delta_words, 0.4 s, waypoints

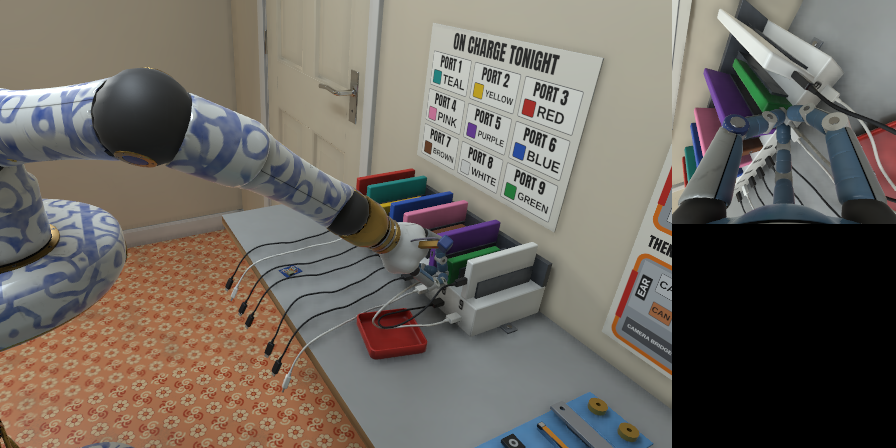R 202 490 746, 71 62 34, -54 78 -32, 8, tips 0 -7 145, 12 6 146, -13 7 146. Base. Camera 1367, 2 47 88, 100 -4 0

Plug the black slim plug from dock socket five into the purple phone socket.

R left 6 up 7 near 3 tipleft 1 open 1t500495501i500500500m502499500 B500500500
